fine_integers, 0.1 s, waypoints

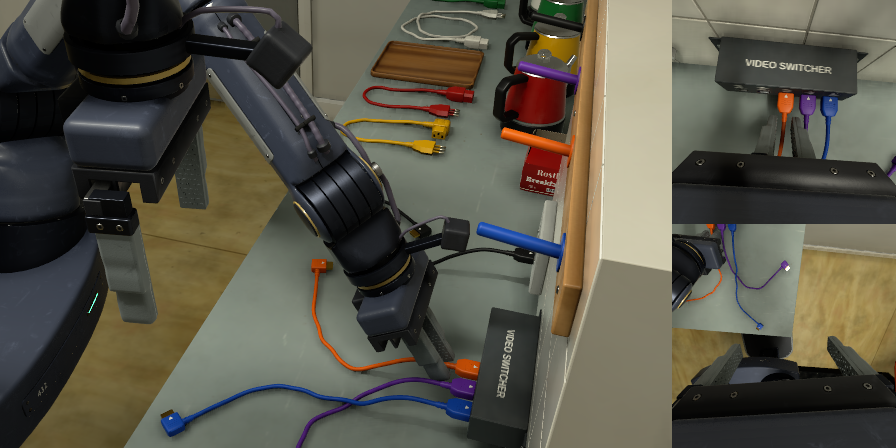R 401 -193 344, 0 0 -100, 0 -100 0, 110. L 606 -16 61, 51 -9 -86, -18 -98 0, 18. Camera 561 -557 648, -10 79 -60, 99 12 0
40143,-19337,34398,-31405,0,26,11000,60592,-1599,6107,29693,-2628,8223,1755

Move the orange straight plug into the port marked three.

40133,-19331,34387,-31412,2,16,11000,60540,-1570,6137,29761,-2651,8210,1870
